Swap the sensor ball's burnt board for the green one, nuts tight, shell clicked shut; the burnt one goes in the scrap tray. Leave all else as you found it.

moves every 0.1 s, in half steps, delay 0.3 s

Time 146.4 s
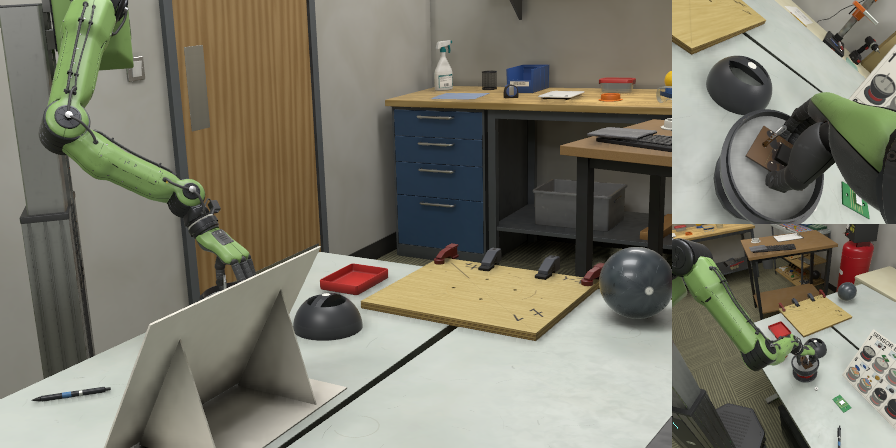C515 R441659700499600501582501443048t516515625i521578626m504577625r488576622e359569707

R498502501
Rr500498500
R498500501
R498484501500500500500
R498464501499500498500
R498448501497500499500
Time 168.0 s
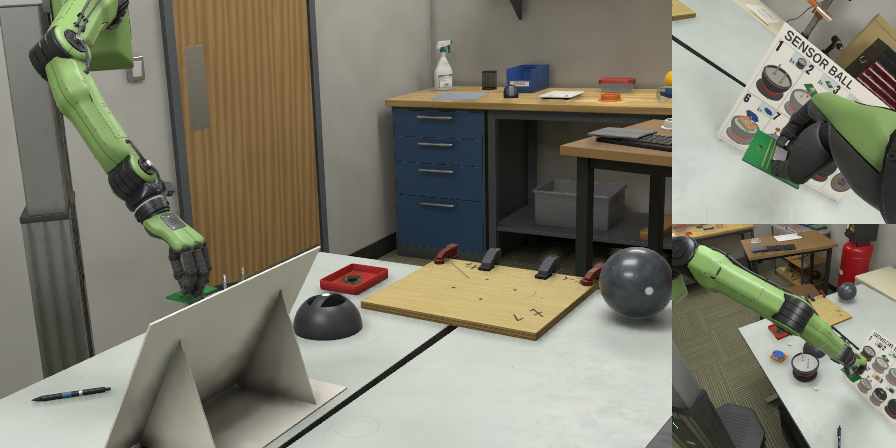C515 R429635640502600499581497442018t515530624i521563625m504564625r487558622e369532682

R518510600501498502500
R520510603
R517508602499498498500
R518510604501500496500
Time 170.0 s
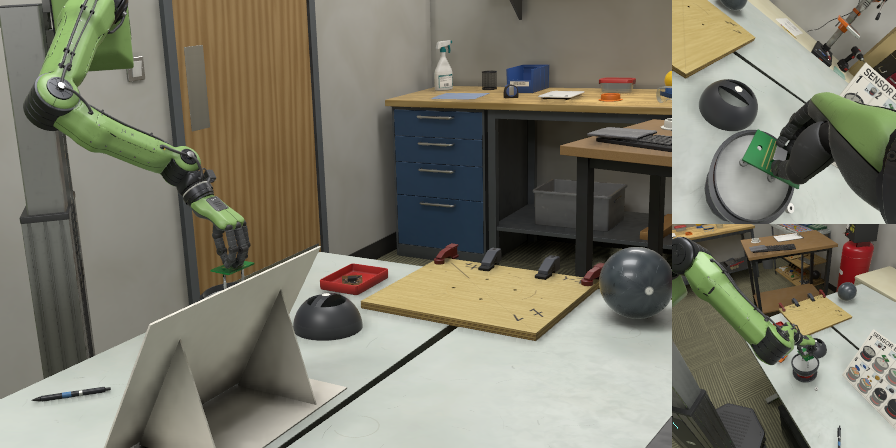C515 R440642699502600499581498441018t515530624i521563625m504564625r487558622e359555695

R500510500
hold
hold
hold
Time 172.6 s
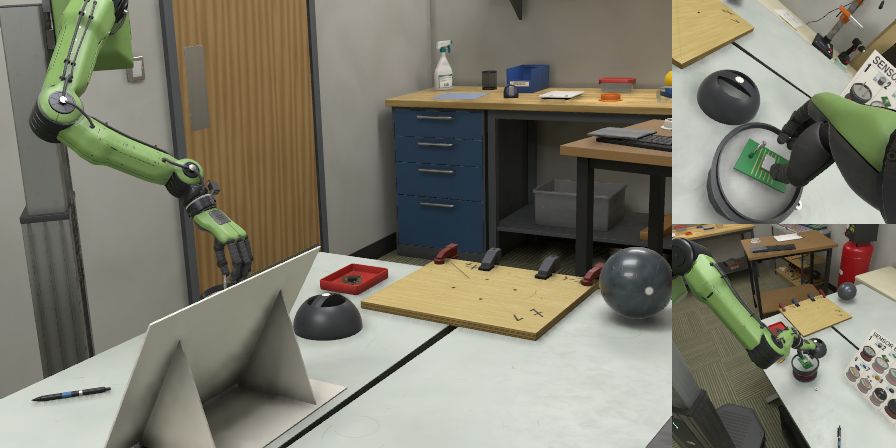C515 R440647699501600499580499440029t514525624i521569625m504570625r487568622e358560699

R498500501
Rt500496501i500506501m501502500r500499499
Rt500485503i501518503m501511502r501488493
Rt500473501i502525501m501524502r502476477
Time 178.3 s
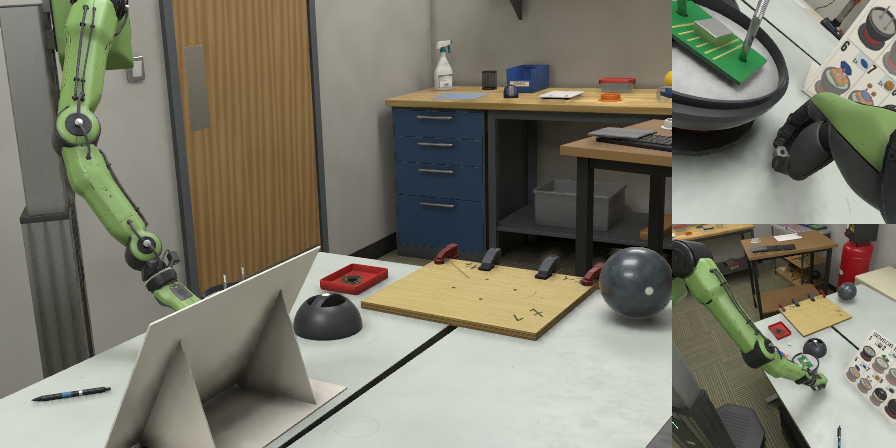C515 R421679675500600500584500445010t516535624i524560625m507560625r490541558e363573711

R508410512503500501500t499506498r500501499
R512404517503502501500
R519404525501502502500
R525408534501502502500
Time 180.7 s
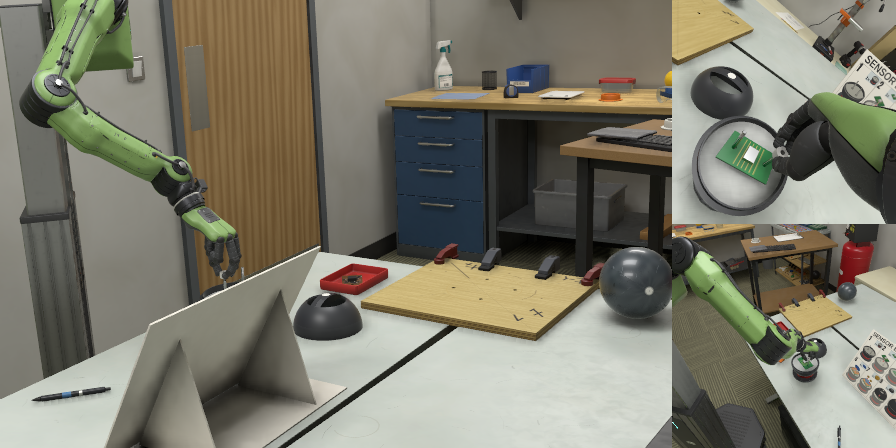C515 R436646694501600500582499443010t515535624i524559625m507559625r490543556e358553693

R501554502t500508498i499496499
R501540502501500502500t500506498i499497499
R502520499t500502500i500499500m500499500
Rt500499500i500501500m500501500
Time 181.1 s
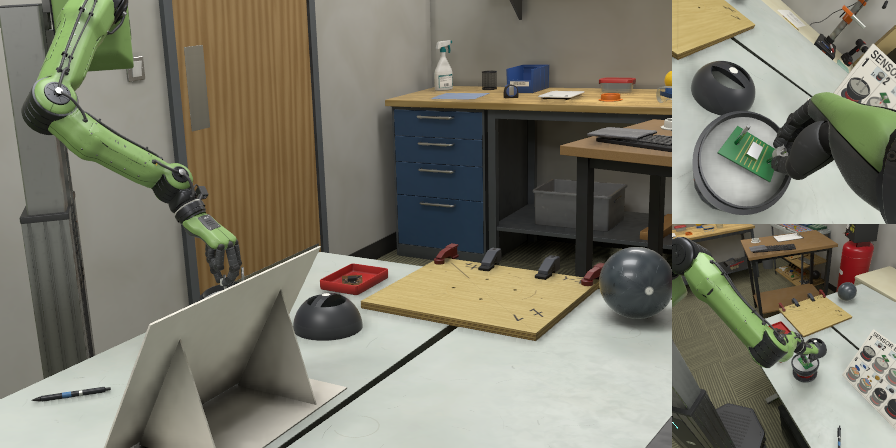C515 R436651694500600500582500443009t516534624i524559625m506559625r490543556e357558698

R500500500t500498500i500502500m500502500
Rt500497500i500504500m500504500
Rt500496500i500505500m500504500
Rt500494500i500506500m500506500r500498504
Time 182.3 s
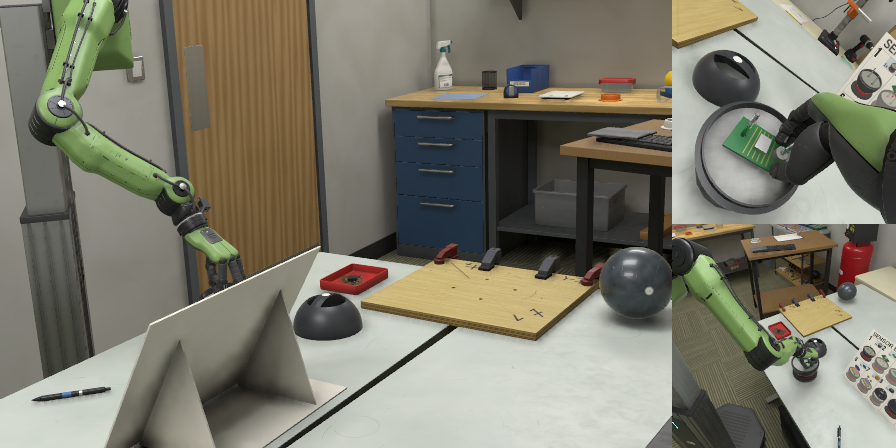C515 R436657694499600500582501443026t515526624i524568625m506567625r490540564e357563702

hold
R500476500
R500452500499500498500
R500432500499500498500
R502432506499500498500t500499500i500501500m500501500
R519458525497494499500
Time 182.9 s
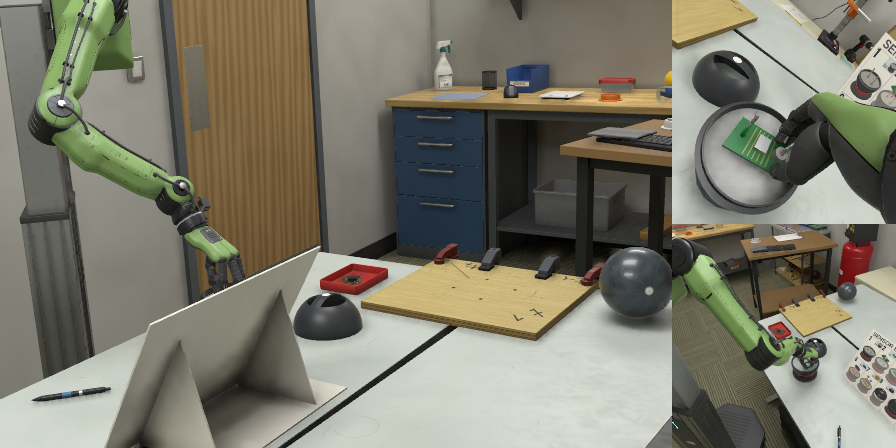C515 R436653694500600500582500443027t515526624i524568625m506568625r490540566e357559698

R540492547497490497500
R557520565497486497500
R565536570497484499500
R568544573498482501500
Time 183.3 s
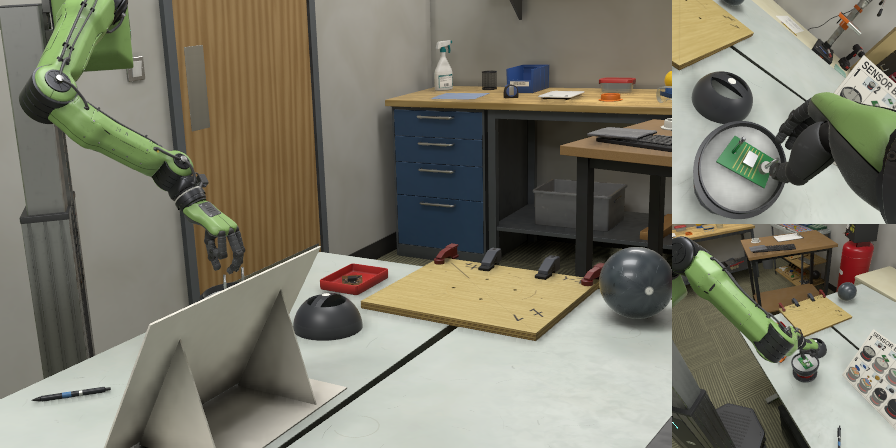C515 R439643697502600499583498445028t515525624i524569625m506569625r490540566e359555695

R570548573498482501500
R568550571501482502500
R565552570501482502500
R567552570501482502500
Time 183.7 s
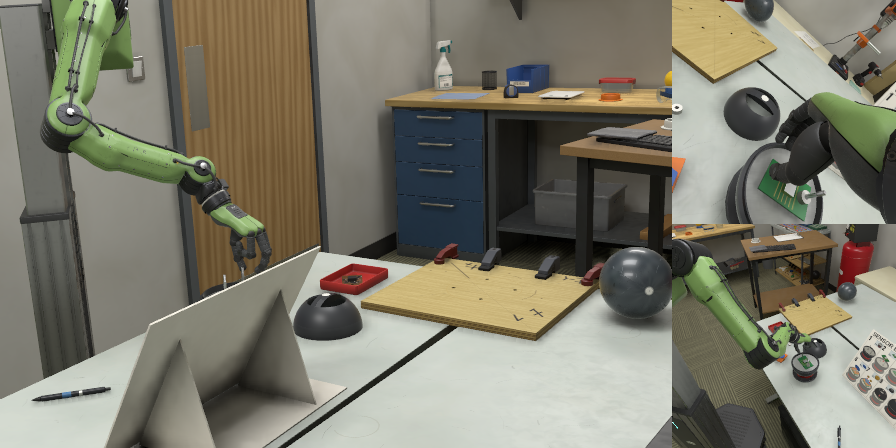C515 R451649710502600497589497454028t515525624i524569625m506569625r490540566e362570708

R567552570501484502500
R565552570503484501500
R563552569503484501500
R555544559502486499500
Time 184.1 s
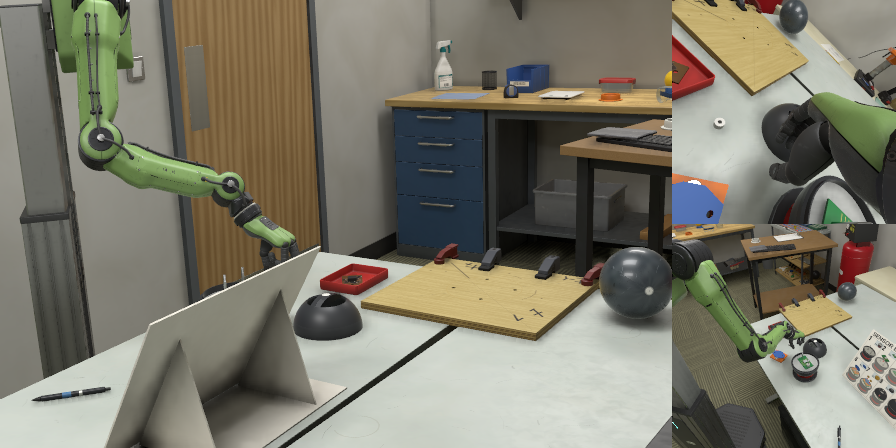C515 R465661725501600498594498466028t515525624i524569625m506569625r490540566e374583727

R544534546500488500500
R524520525500492500500
hold
hold
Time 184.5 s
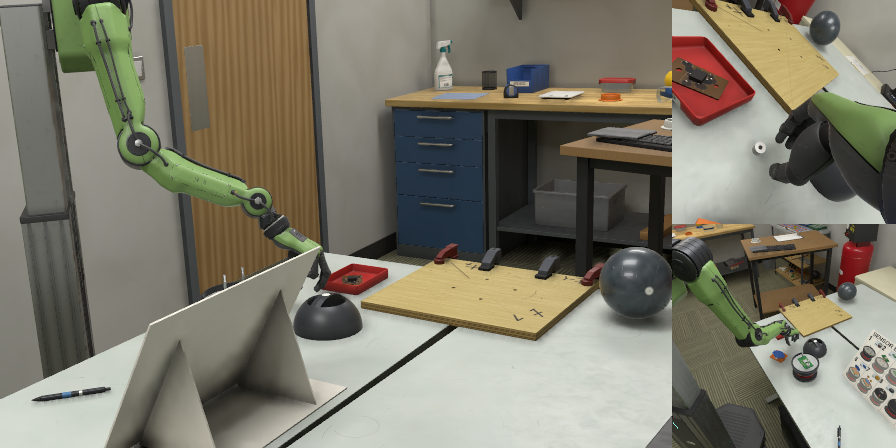C515 R479671739500600499597500477029t515525624i524569625m506569625r490540566e391587742

hold
hold
hold
hold
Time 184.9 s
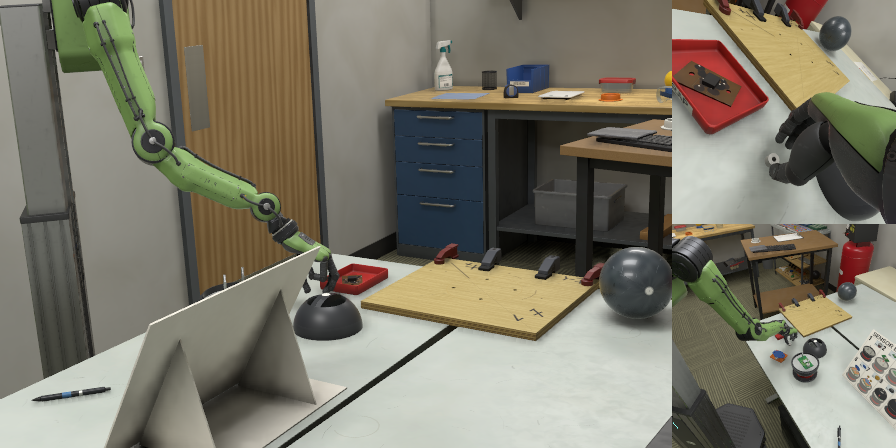C515 R482674743500600499598500480029t515525624i524569625m506569625r490540566e396586746

hold
R500514500
R500526500
R501528502
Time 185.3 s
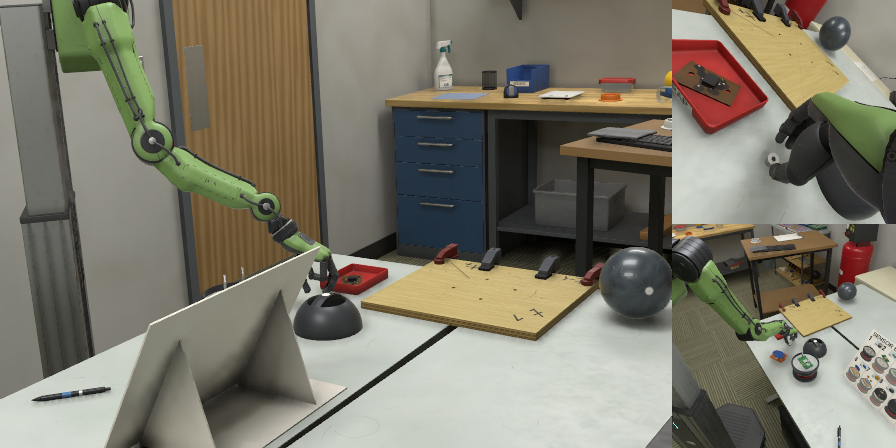C515 R482674743500600499598500480029t515525624i524569625m506569625r490540566e396586746

R500522500
R502512499
R499504498500502500500
hold
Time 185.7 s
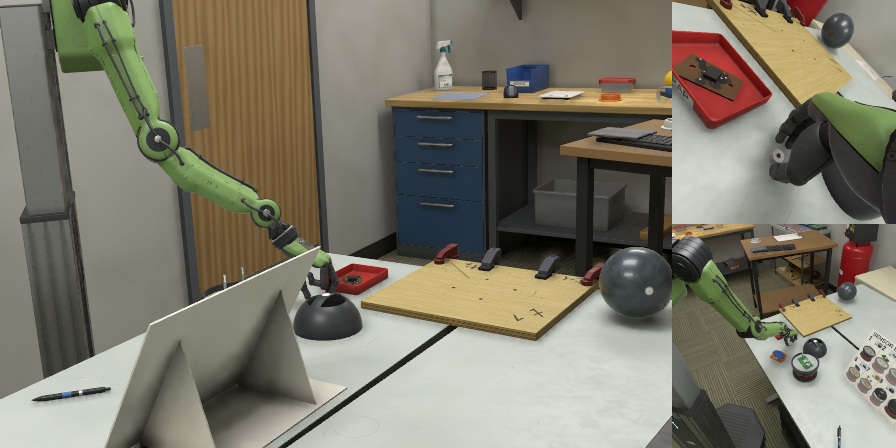C515 R482679743500600500598500480029t515525624i524569625m506569625r490540566e401585748

Rt500505500i500496500m500496500
R500502500500500500500t500511500i500489500m500489500
Rt500505499i499498500m500499500
Rt501510498i499496499m500497499r500500497
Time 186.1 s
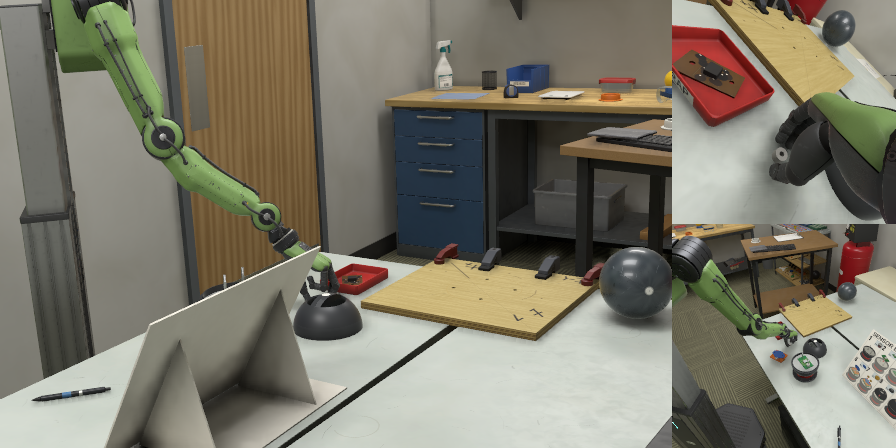C515 R482680743500600500598500480028t515525624i524569625m506569625r490540566e402584748

R501502497t501510497i499496498m500496498
Rr500500497
Rr500500497
Ri500497500
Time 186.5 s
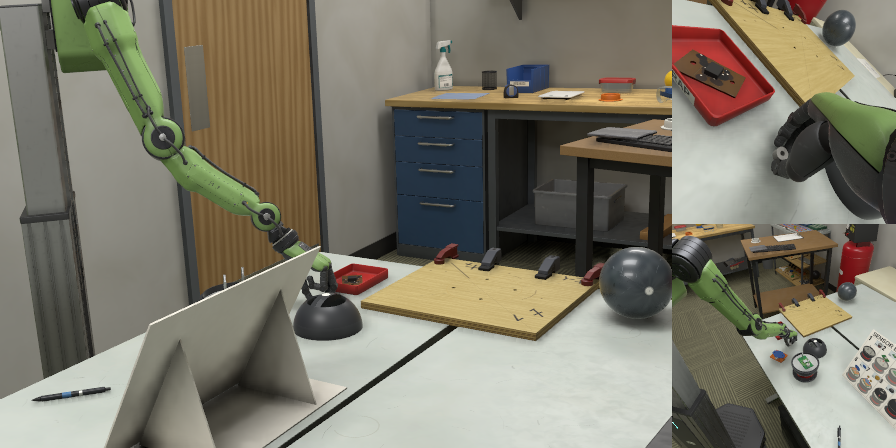C515 R482680743500600500598500480014t515534623i523562625m506563625r490540565e402584748

Rt500505499i500498500m500497500r500500497
Rt500503500m500498500r500500497
Rr500501498
R500500500t500504499
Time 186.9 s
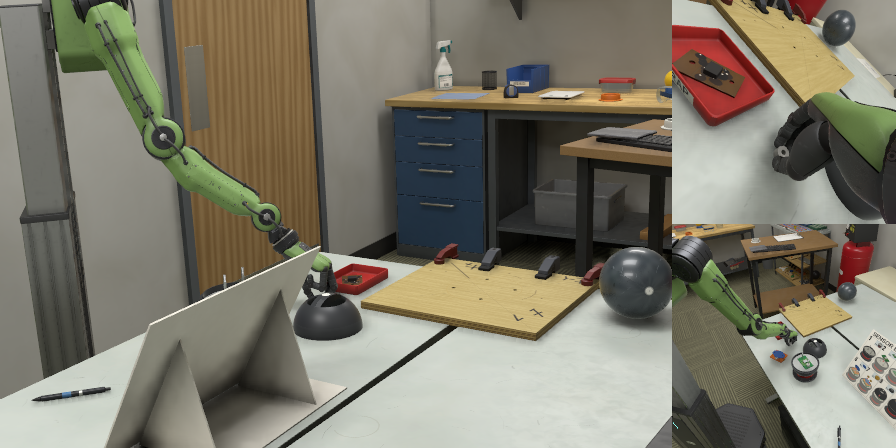C515 R482680743500600500598500480011t516535623i524560625m507562625r490540561e402584748

R500496500r500501499
R497486497t500505499r500501499
R486468486500506500500m499497499
R473452471500510500500
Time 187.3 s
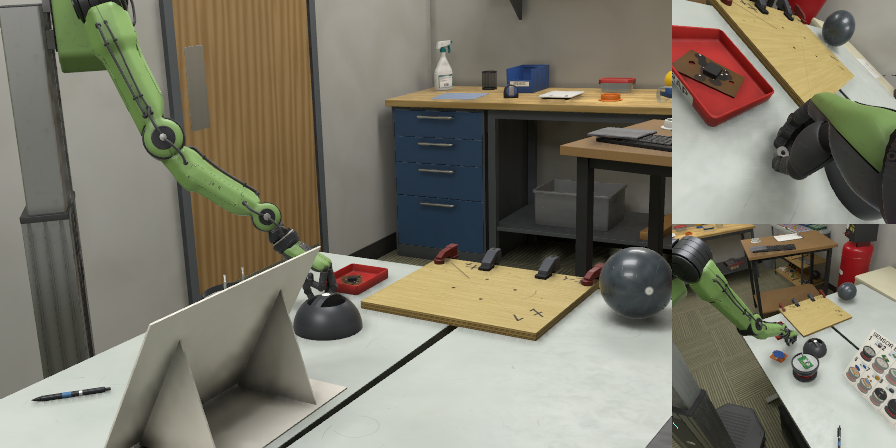C515 R482680743500600500598500480011t515535624i524560625m507562625r490541559e402584748

R458444460502516499500r500500501
R448442450503520501500t501506498i499497500m500496499
R445444447503522501500t501507498r500500499
R447444447500522500500t501508497i499496499m500496498
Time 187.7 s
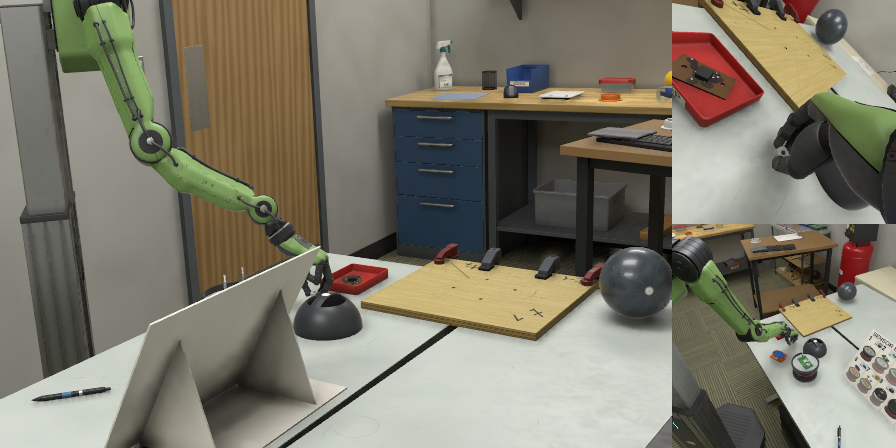C515 R479674739500600500597500476011t515535624i524560625m506562625r490542558e393586743

R447444447500522500500r500501498
R445442445498522501500t500507498
R445442445498522501500
R445444447497522499500
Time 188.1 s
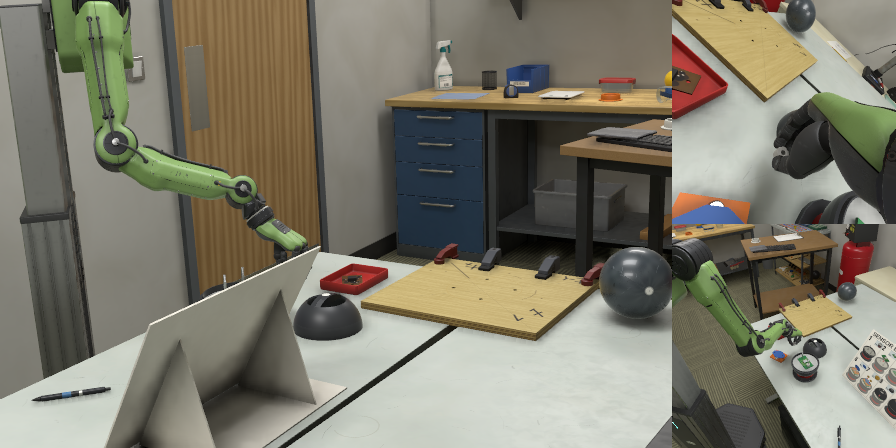C515 R468661728500600501592501462010t516536624i523560626m506562625r490542557e377584730

R445450445497522499500
R444458443497522499500
R448474450499520498500
R458488460500516500500
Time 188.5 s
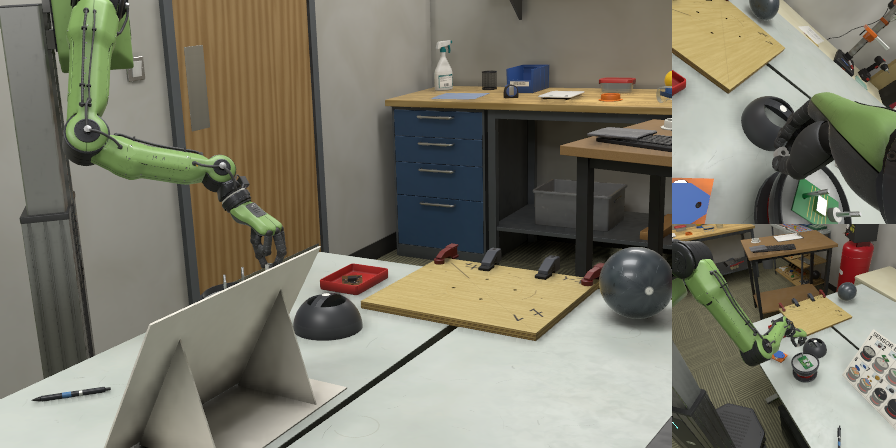C515 R456649717500600500585500447010t515535624i523560625m506561625r490543556e366576714

R477496476t500506498i500498499m500497499
Rt500505498
Rr500499501
hold
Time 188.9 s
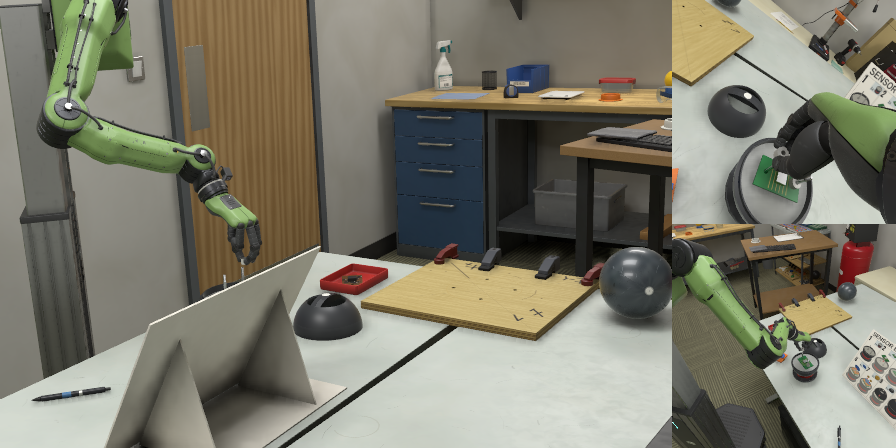C515 R445642706501600499576499435010t515535624i523560625m506561625r490543556e360564702

R498502501500502500500r500499502
R499508503501502502500
R499514504
R499516504501500502500
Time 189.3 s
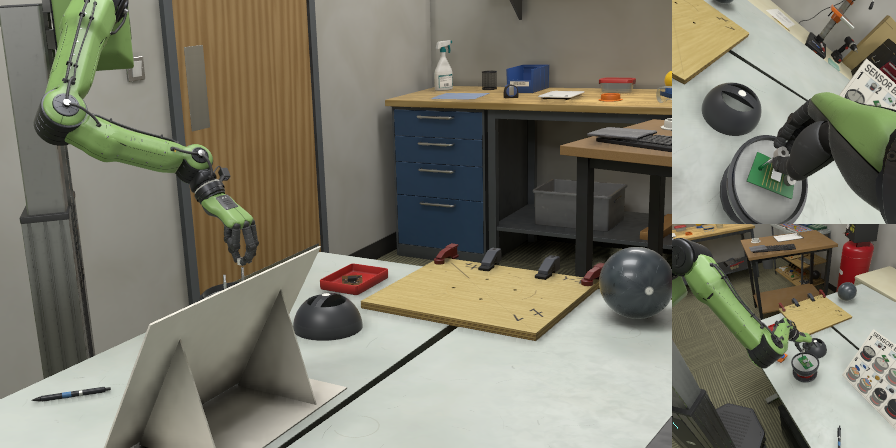C515 R444642705501600499576499435011t515535624i524560625m506562625r490542557e360563701

R501516502
R500510500
hold
R500500500500500500500
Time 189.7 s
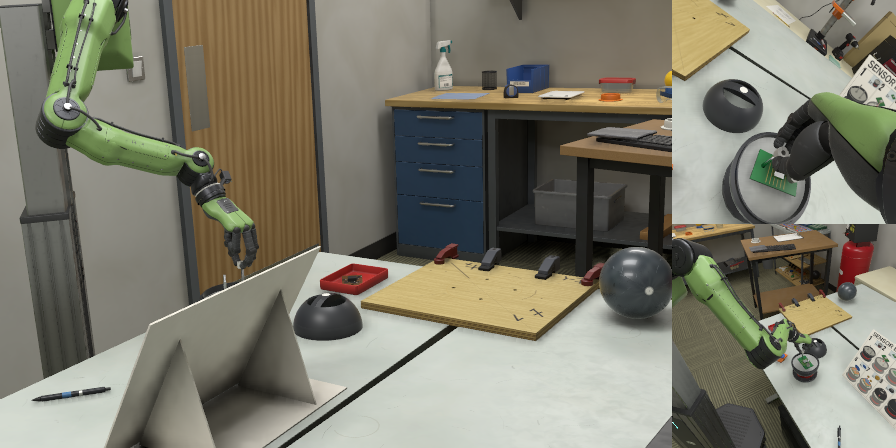C515 R444645706500600500575500434010t515535624i524560625m506562625r490542558e360565703

hold
R500504500
R500528500503500501500
R500550500505500502500
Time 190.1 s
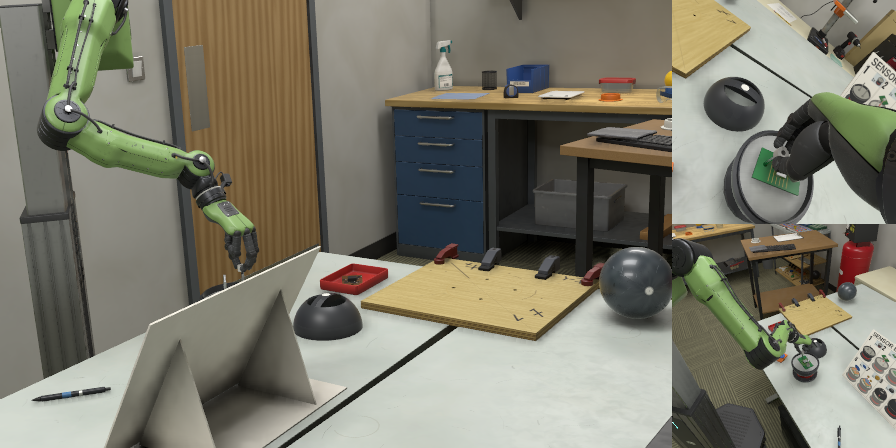C515 R444646706499600500575500434011t515535624i524560625m506562625r490542558e360566704

R500552500
R501540497503500501500t501504499i500499500m500498499
R499520498t500501500m500499500
R500506500500500500500t500499500i500501500m500501500
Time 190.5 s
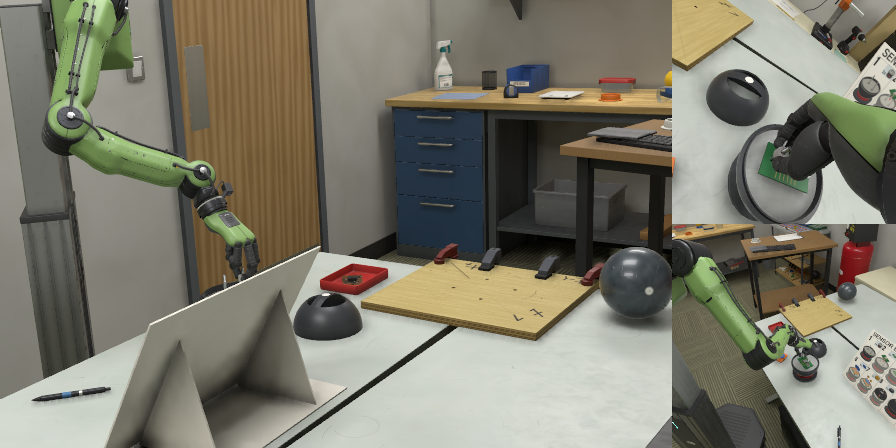C515 R444654706498600503575503434010t515535624i524560625m506561625r490542558e361571709

Rt500498500i500502500m500502500
Rt500497500i500504500m500504500
Rt500496500i500505500m500505500
R500500500t500494500i500507500m500506500r500499503
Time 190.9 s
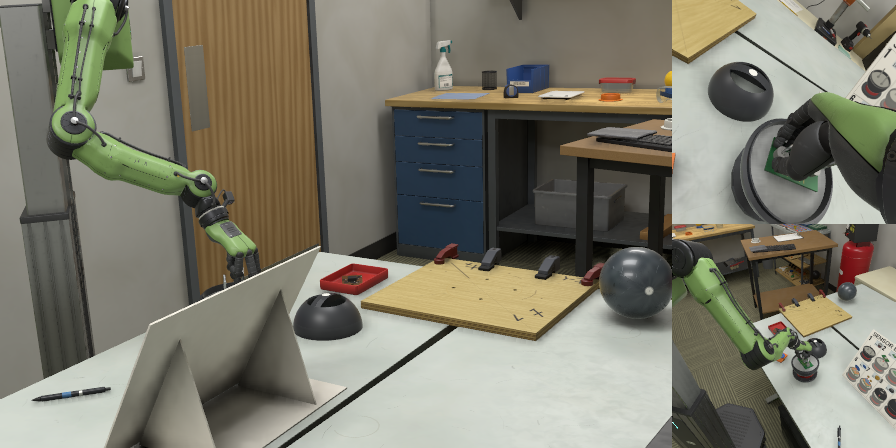C515 R444657706498600503575504434013t515533624i524561625m506562625r490542558e361572710

Rt500493500i500507500m500505500r500499505
Rt500496501i500506501m500504501r500499505
Ri500501501m500501501r500499504
Ri500499500m500499500
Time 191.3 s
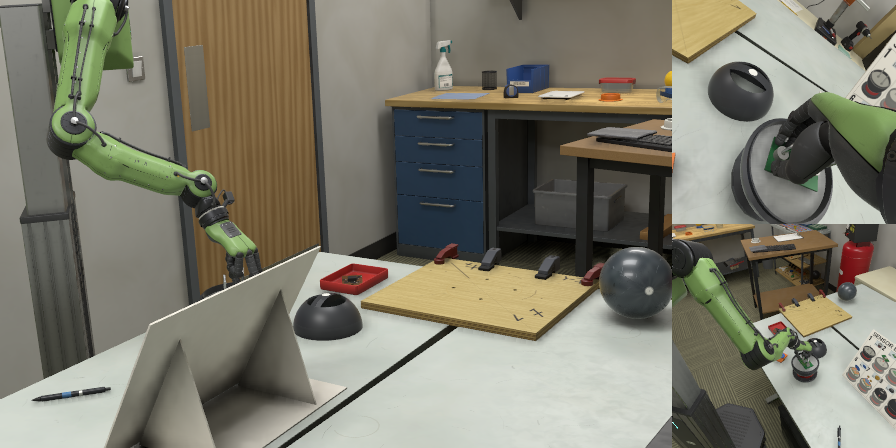C515 R444657705498600503575504434023t515529624i524566625m506568625r490541560e361572710

Rt500502500r500500502
Rt500507498i500497499m500497499r500501499
R500500500t500500499i500499500m500499500r500500501
Rt500499500
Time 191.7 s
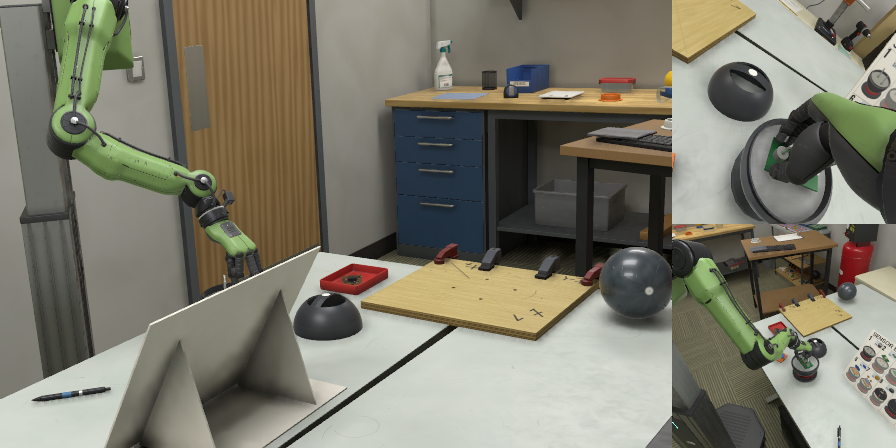C515 R444657705498600503575504434028t515526625i524569625m506569625r490540565e361572710

Rt500498500
hold
hold
R501476502497500499500
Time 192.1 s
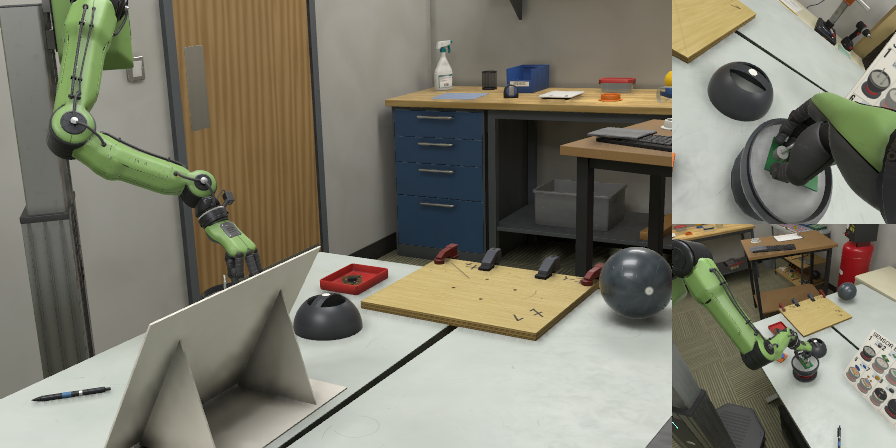C515 R444657705498600503575504434026t515526624i524567625m506568625r490540566e361572710

R499452503497500497500
R498434501494500496500t500501500
R498432505494498496500t500496500i500505500m500505500
R502460523497490499500t500487500i500514500m500513500
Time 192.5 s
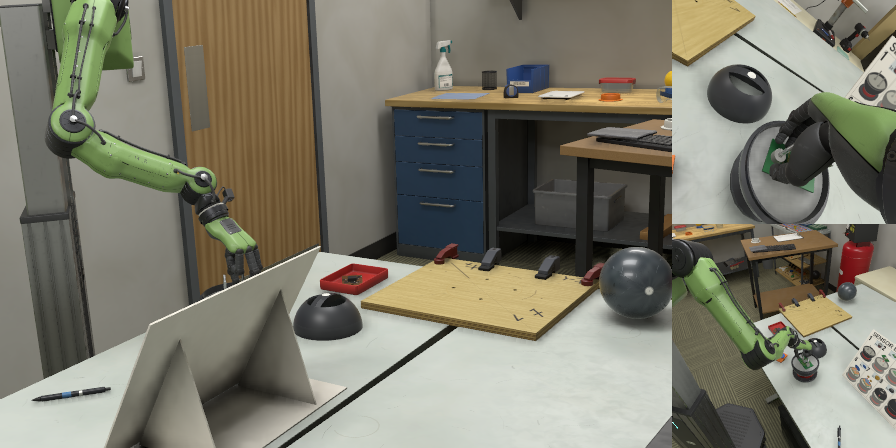C515 R444653705498600502575503434027t515525624i524567625m506568625r490540566e361572709

R506498540501484502500t500479500i500521500m500521500
R508528559503476503500t500478500i500521500m500521500
R509544567505472502500
R508550571505470502500
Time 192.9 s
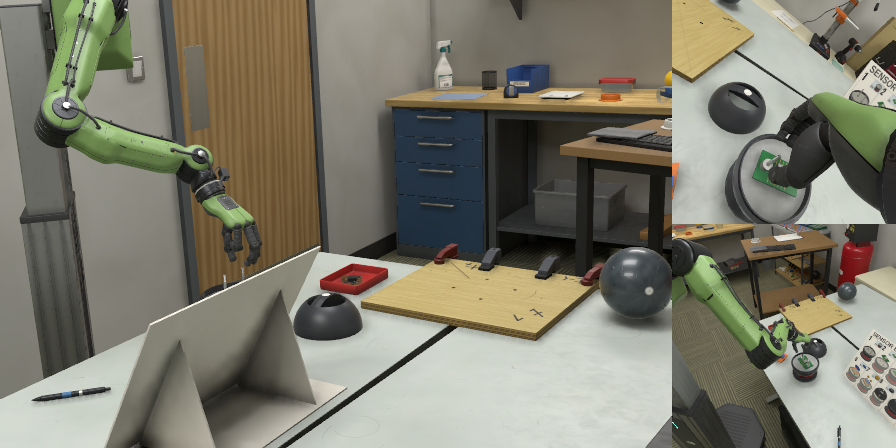C515 R444643708500600500578500438044t515518624i524577625m506577625r490540566e360564702

R508552571503470501500
R508550571502470499500
R509550573501470497500
R507550574499470498500
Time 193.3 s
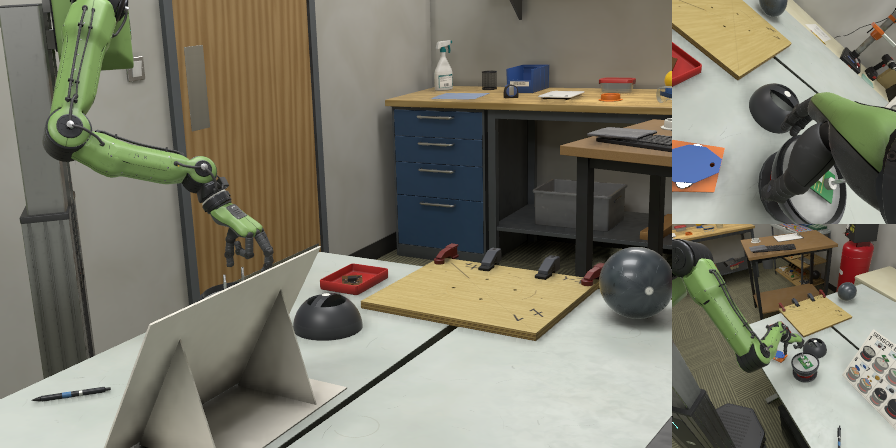C515 R446652722498600502589503455079t515499624i524594625m506594625r490540566e358574713

R506548572499470496500
R506540559499474496500
R503532545497482499500
R501518527499490498500
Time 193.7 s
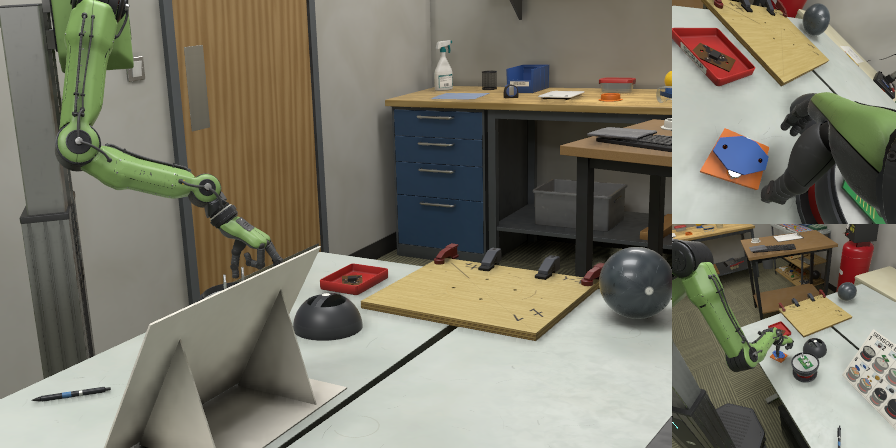C515 R448663738498600502597502476080t515499624i524594625m506594625r490540566e359583727

hold
R498500501500500500500
hold
hold
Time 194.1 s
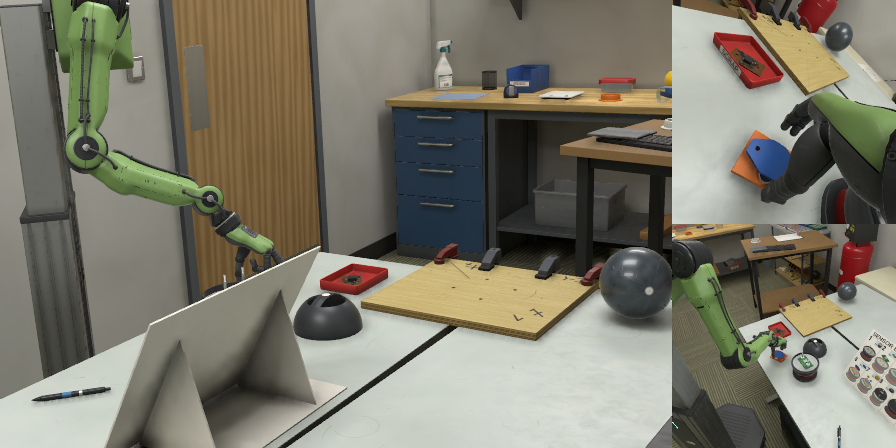C515 R449669746500600501599500488080t515499624i524594625m506594625r490540566e361586735

R500516500
R500530500
R501532502
R502528499500500500500
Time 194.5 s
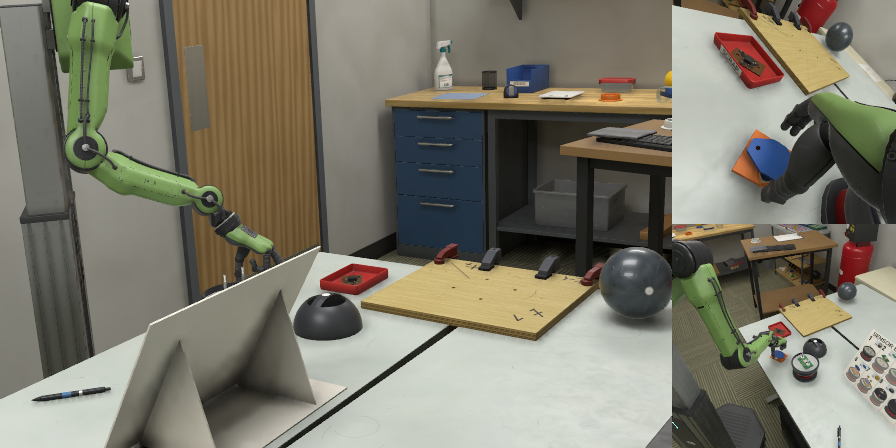C515 R449669745500600501599500488080t515499624i524594625m506594625r490540566e361586735

R500528500
R500524500
R500514500
R500504500500500500500
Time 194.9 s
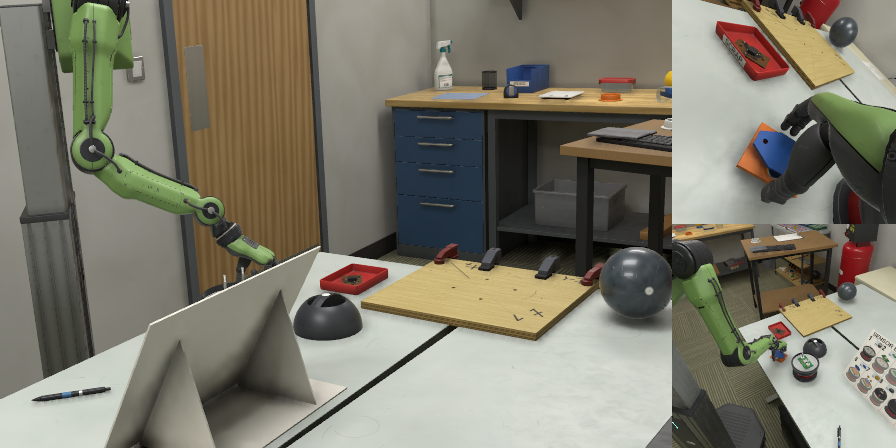C515 R449676745499600501599501488080t515499624i524594625m506594625r490540566e363588738

hold
Rt500505500i500496500m500496500
Rt500512500i500488500m500488500
Rt500506500i500498500m500497500r500500499
Ri500499500m500498500r500501500
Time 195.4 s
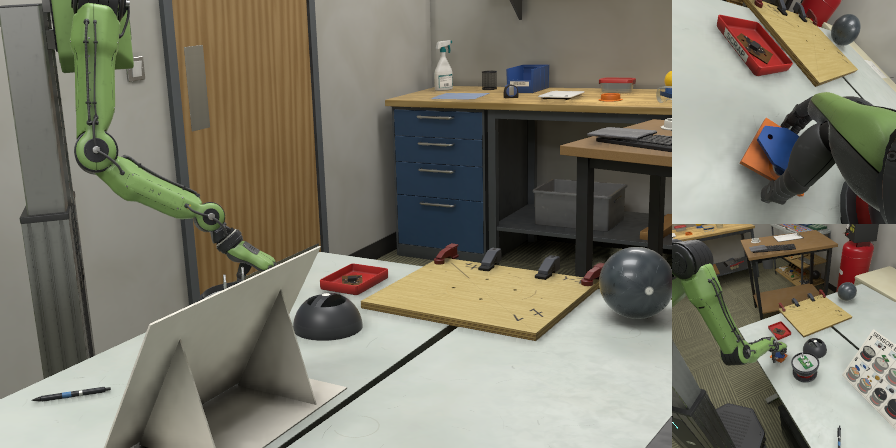C515 R449678746499600502599501488080t515499624i524594625m506594625r490540566e365588739

Rt500505500i500498500m500498500
Rt501512500i500493500m500494500r500500498
Rt501517499i499491500m500491499r500500497
hold
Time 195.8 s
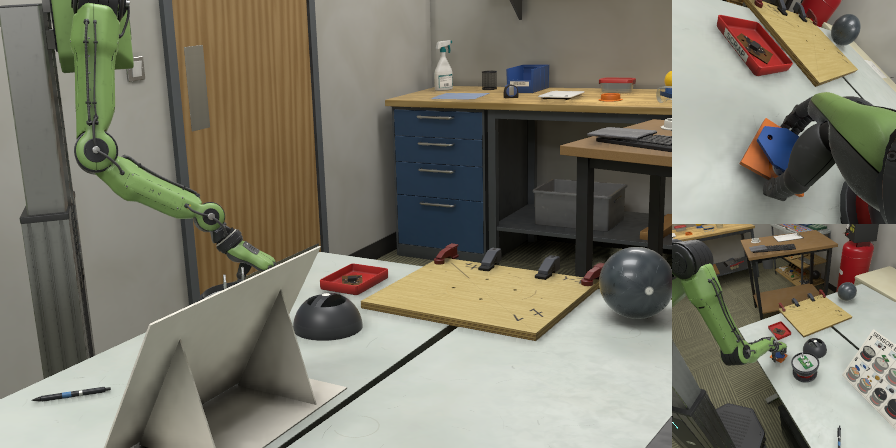C515 R449678746499600502599501488069t515505624i524589625m506589625r490540566e365588739

Rt501518499i499491500m500491499r500500497
Rr500500497
Rt500517499
Rr500500497
hold
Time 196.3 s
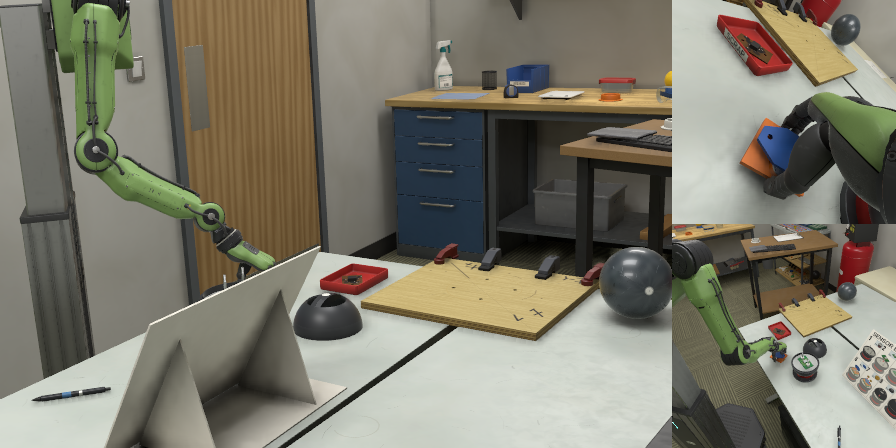C515 R449678746499600502599501488065t515507624i524587625m506587625r490541563e365588739

hold
R500494500r500501498
R499484498500502500500
R499462492500504500500
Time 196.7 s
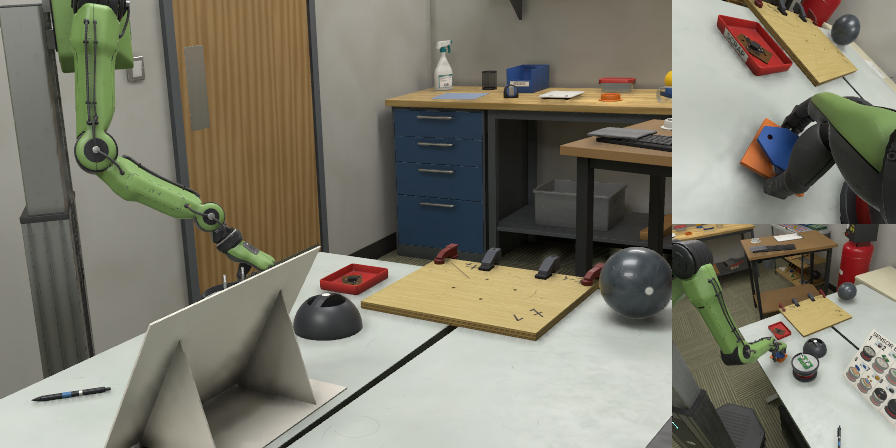C515 R449678746499600502599501488065t515507624i524587625m506587625r490541559e365588739

R496438482500506500500r500501499
R494418472497508499500
R492412465497510499500
R492412460497512499500
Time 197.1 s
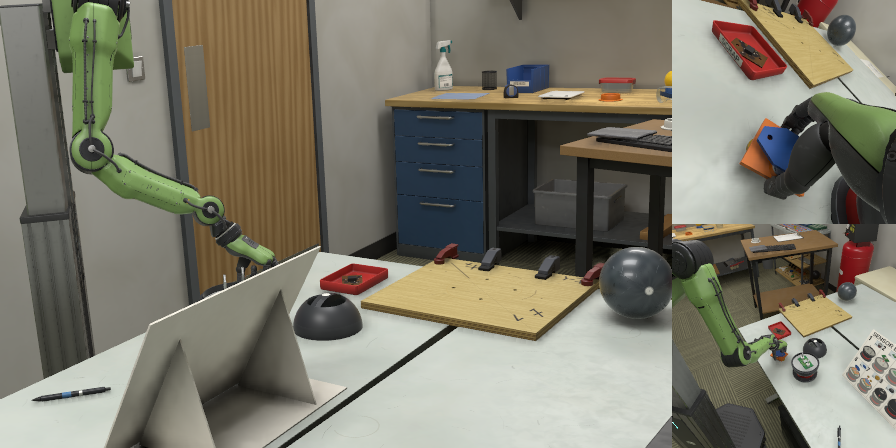C515 R449673744499600502599501486065t515507624i524587625m506587625r490542557e363587737

R490416455497514499500
R488428443497518499500
R485442429499522498500
R483460417499526498500
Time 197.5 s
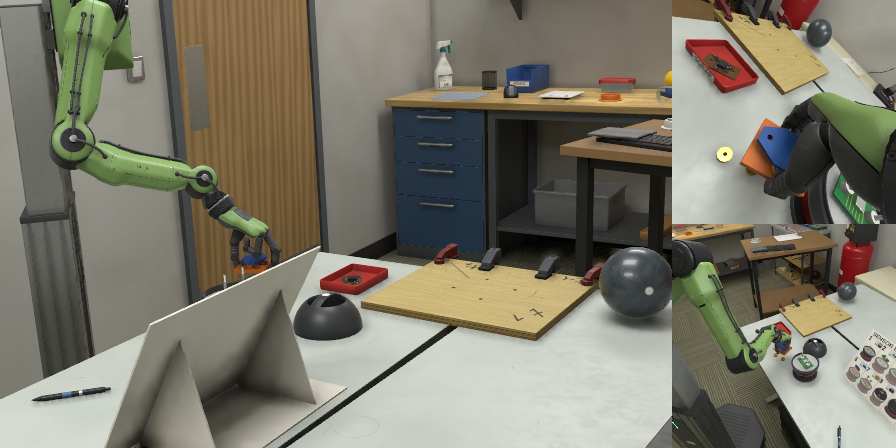C515 R447654736500600500598500478065t515507624i524587625m506587625r490542556e357581725

R482478409500528500500
R481494405500528500500
R482502407500528500500
R487502422500524500500
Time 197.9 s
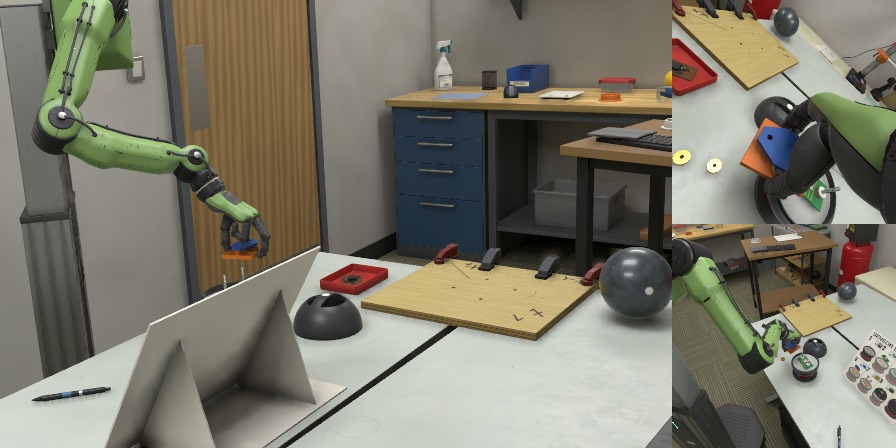C515 R444643720501600499592499462065t515507624i524587625m506587625r490542556e356569708

R491500438499518498500
R494500466498510501500
R498500488498504501500
hold
